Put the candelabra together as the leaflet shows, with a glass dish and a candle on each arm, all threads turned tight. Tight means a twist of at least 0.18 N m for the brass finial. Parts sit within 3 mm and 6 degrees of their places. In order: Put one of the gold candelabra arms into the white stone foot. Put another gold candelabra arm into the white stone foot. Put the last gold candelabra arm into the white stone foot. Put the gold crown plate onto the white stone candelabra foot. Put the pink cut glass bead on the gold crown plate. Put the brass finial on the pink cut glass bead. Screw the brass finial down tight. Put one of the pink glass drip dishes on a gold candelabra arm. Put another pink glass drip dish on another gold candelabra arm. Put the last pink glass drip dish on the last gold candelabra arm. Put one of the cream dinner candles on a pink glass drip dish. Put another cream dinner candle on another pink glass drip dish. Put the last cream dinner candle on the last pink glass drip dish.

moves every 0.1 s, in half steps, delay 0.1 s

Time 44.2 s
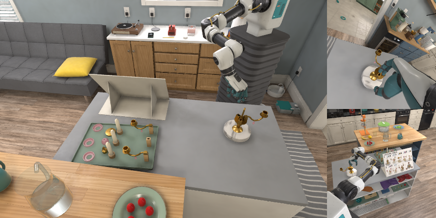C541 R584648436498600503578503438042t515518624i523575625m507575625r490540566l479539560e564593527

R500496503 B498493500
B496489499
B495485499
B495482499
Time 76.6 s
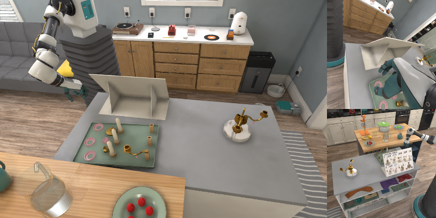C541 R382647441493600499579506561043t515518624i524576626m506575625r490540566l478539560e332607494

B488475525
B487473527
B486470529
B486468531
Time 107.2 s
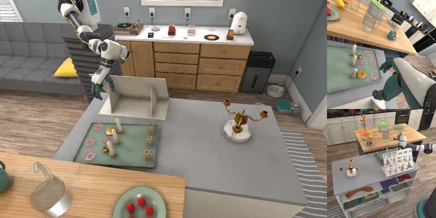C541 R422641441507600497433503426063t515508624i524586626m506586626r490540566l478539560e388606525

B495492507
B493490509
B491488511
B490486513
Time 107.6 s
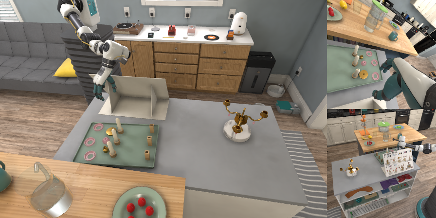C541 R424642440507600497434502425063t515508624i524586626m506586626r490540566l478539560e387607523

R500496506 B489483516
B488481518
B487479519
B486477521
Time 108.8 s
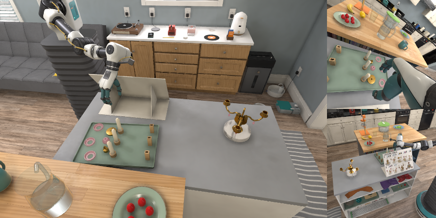C541 R434641432507600499451503413063t515508624i524586626m506586626r490540566l478539560e382606506

B476463534
B476463534
B476462535
B475461536
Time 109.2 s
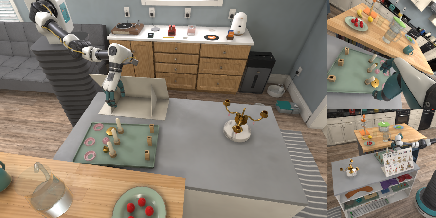C541 R440641428507600500459503409063t515508624i524586626m506586626r490540566l478539560e380607497

B475461536
B475461536
B475459537
B475460537
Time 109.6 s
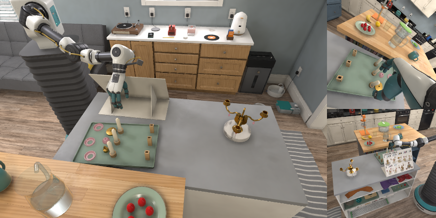C541 R447641425507600500470503405063t515508624i524586626m506586626r490540566l478539560e380606487

B475460537
B475460536
B475460536
B475461536
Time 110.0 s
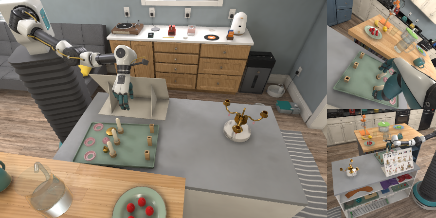C541 R453641423507600501479503402063t515508624i524586626m506586626r490540566l478539560e381606477

B475462536
B476463534
B477464533
B478465532
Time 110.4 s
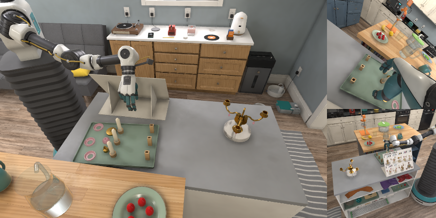C541 R461641421507600502491503400063t515508624i524586626m506586626r490540566l478539560e382607468

B478466532
B479467531
B480468529
B480469528
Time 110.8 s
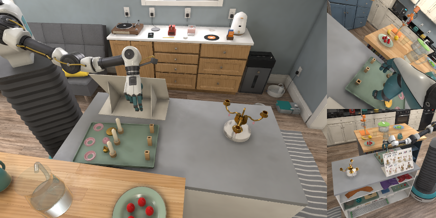C541 R467641421507600503500503400063t515508624i524586626m506586626r490540566l478539560e385607460

B481472526
B483474525
B484475523
B485477521
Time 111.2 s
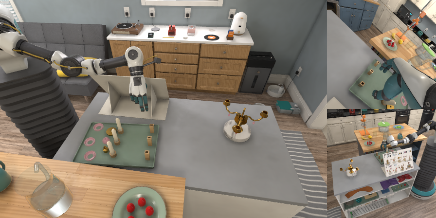C541 R473641420506600503508503400063t515508624i524586626m506586626r490540566l478539560e387607453

B486479519
B488481517
B489483516
B490486514
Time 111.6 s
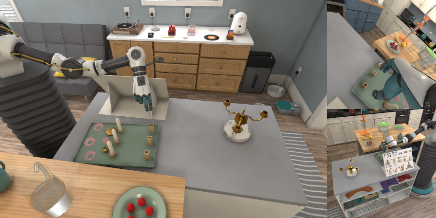C541 R476641421506600503514503401063t515508624i524586626m506586626r490540566l478539560e390607448

B492488512
B494490509
B495493507
B496495505
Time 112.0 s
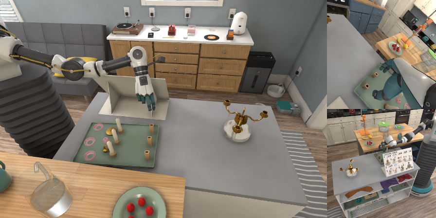C541 R479641421506600504518503402063t515508624i524586626m506586626r490540566l478539560e391607445

hold
hold
hold
R482494496500498500500
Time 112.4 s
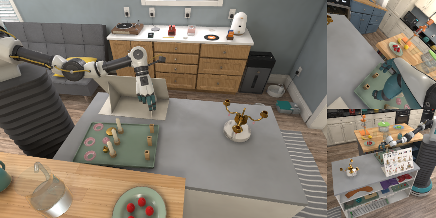C541 R480641421506600504519503402063t515508624i524586626m506586626r490540566l478539560e391607445

R466494486500494500500
R446494475500492500500
R433492471500490500500
R422490468500486500500
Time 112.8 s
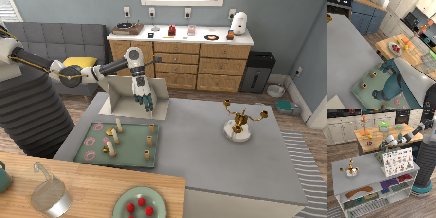C541 R475641419506600504522502402063t515508624i524586626m506586626r490540566l478539560e387614437

R418490467500484500500
R423490469501486501500
R433490476501488501500
R452490483501492501500
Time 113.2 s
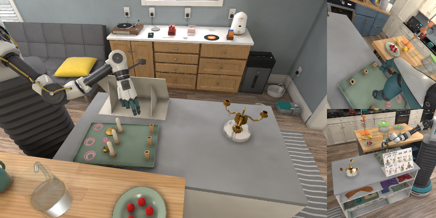C541 R461640413507600504530501405063t515508624i524586626m506586626r490540566l478539560e375620412

R467492490501494501500
R483494497
hold
hold
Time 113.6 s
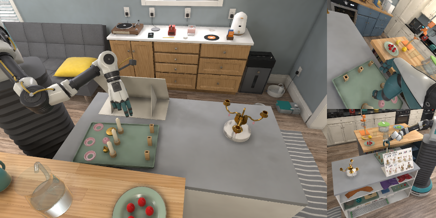C541 R452639409506600504536502407063t515508624i524586626m506586626r490540566l478539560e370611395

hold
hold
hold
B499500501
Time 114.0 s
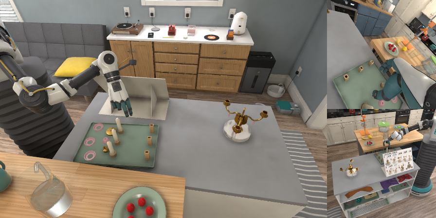C541 R452639410506600505535502407063t515508624i524586626m506586626r490540566l478539560e370611395

B491504507
B478512517
B466518526
B459521530
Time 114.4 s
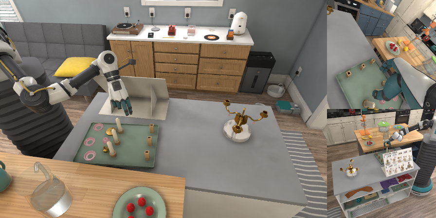C541 R451641413505600505537503407063t515508624i524586626m506586626r490540566l478539560e367611396

B462520528
B472514520
B487506509
hold
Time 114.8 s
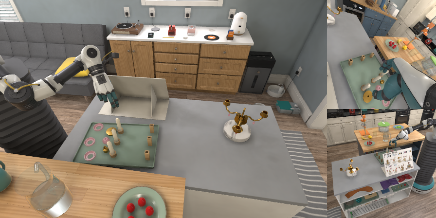C541 R434638422506600505545502411063t515508624i524586626m506586626r490540566l478539560e357611399

hold
hold
hold
hold
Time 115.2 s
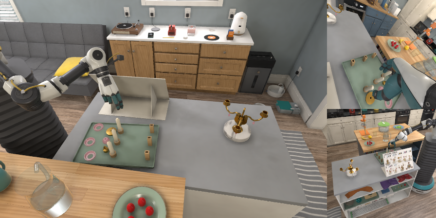C541 R439640423505600505545503411063t515508624i524586626m506586626r490540566l478539560e357611400

hold
hold
hold
hold
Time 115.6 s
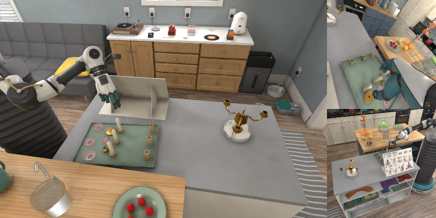C541 R436639422505600505545502411063t515508624i524586626m506586626r490540566l478539560e356611399

hold
R486510503500502500500
R469528503500506500500
R452548503500508500500
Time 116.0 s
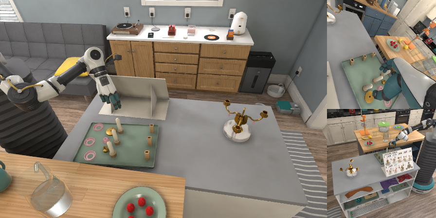C541 R436641423505600505544503410063t515508624i524586626m506586626r490540566l478539560e356611399

R442562502500510500500
R435576503500510500500
R434586505501508501500
R445594505500498503500
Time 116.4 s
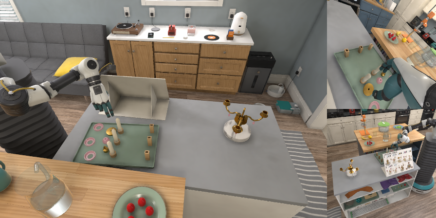C541 R424655423506600505538502408063t515508624i524586626m506586626r490540566l478539560e351609391

R463594503500486506500
R487586502499474507500
R506570500497466509500
R516556501499466507500
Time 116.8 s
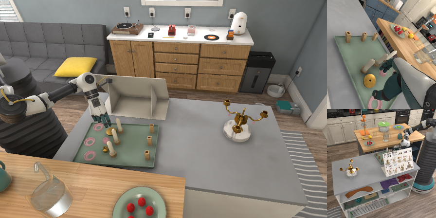C541 R418673423501600505548504413063t515508624i523586626m506586626r490540566l478539560e342620391

R516546501499472504500
R510540501499484501500
R503532503499492501500
R500518503500498500500
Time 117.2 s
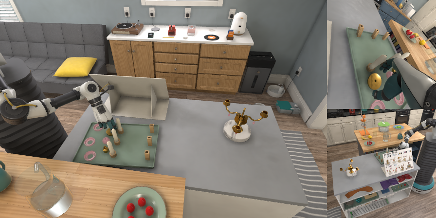C541 R421683423497600504562505421063t515508624i523586626m506586626r490540566l478539560e338627396

hold
R499498501
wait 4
R500498503
hold
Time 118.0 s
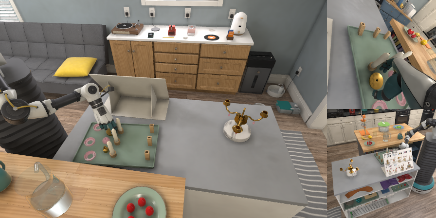C541 R421685423497600504562505422063t515508624i523586626m506586626r490540566l478539560e337629397

hold
hold
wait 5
R499504501
R497512500
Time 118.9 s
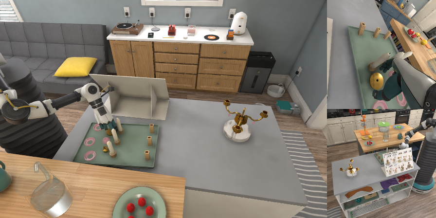C541 R421685423497600504562505422063t515508624i523586626m506586626r490540566l478539560e337630398

R497516500
R497516500
R497514500
R497512500
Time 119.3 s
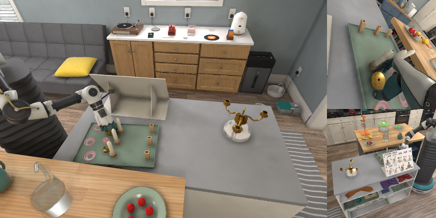C541 R420689423497600504562505422063t515508624i523586626m506586626r490540566l478539560e336631399

R499506501
R499502501
hold
hold
Rt500506500i500496500m500495500
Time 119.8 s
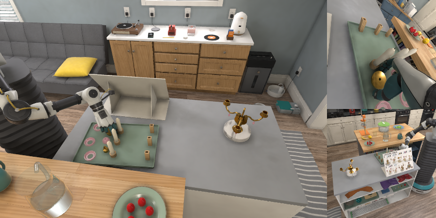C541 R420691423497600504562505422063t515508624i523586626m506586625r490540566l478539560e335633400

hold
Ri500496500
Rt500505500i500495500m500495500
Rm500495500
Rt500504500i500495500m501500500
Rt500499500i500500499m501500500
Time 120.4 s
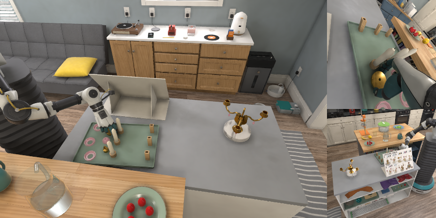C541 R420691422497600504562505422051t515514624i524581626m506581625r490540566l478539560e335633400

Rt500510499i500495499m500495499r500500499l501500499
Rt501521497i499490499m499489498r500500497l501500497
Rt502529493i499486498m499485496
Rr500500497
Rt502526493i499485497m500485496r500500497l501500498
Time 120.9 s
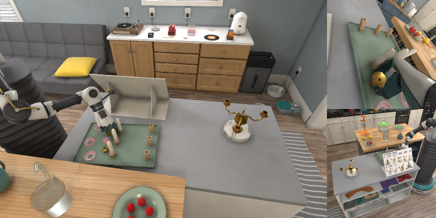C541 R420690423497600504562505422041t515521624i524577625m506578625r490540563l479539557e335633400

Rt502525493i498485498m500484497l501500498
Rr500500497l500500498
Rt503526493r500500497l500500498
hold
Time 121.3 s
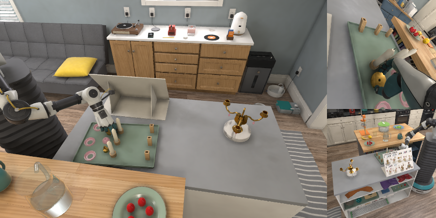C541 R420690422497600504562505422041t515521624i524576625m506577625r491540560l479539555e335632400

R496500501m500486496r499501498l500501498
R497498503
R497496503
R499494501r500501499l500501498
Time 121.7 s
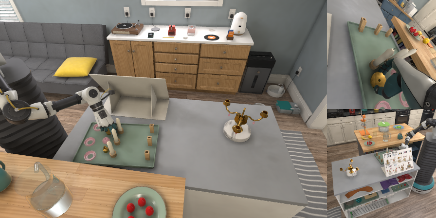C541 R420690422497600504562505422041t515521624i524576625m506576625r490540558l479540553e335632400

R499490501
R499486501
R500478503t502528492i499488498r500501499
R500468503
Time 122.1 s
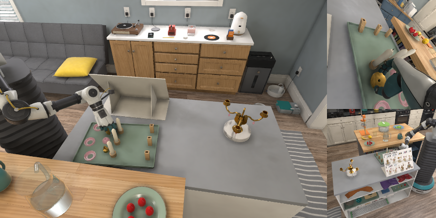C541 R420689422497600504562505422040t515520624i524575625m506576625r490541557l478541551e335632399

R499462501500504500500
R499456501500508500500
R500444500500514500500
R500428500500518500500
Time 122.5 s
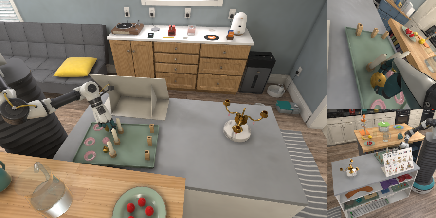C541 R420682423497600504559505420040t514520624i524575625m506576625r490542556l478541551e338628396

R500412500500522500500
R504400501499524501500
R520394503499516501500
R538396504
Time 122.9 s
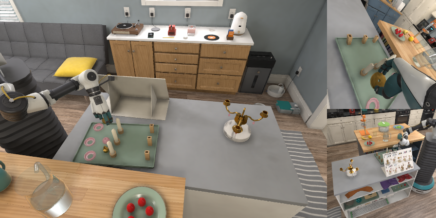C541 R421665422498600504546505412040t514520624i524575625m506576625r490542556l478541551e345616391

R554402505500494500500
R562410505500488500500
R567412507500484500500
R567412507500484500500t504528492r499501500
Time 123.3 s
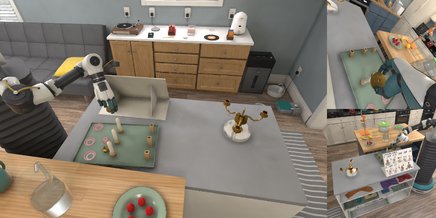C541 R432646423498600504550505414040t514520624i524575625m506576625r490542556l478541551e353610395

R567412507500482500500
R567414507499484499500
R565414508499484499500
R562418508499484499500
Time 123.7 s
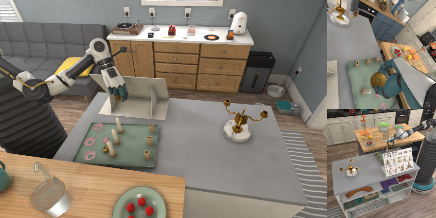C541 R446629424496600504560506420040t515520624i524575625m506576625r489543556l478541551e362613412

R555426507499486499500
R547436504499488499500
R531452503499490496500
R518466501499494496500
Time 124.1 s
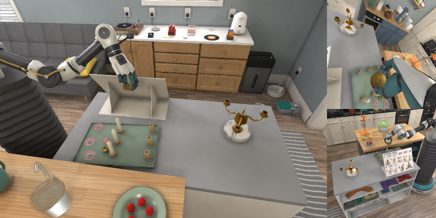C541 R457616425495600504567506426040t515520624i524575625m506576625r489543556l478541551e372606429

R508480500
hold
hold
hold
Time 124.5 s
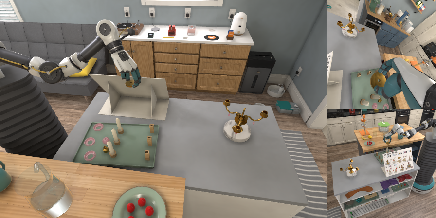C541 R460613425497600503569505427040t515520624i524575625m506576625r489543556l478541551e374603433

hold
R494496500
hold
B503501501
B508503504
B514505507
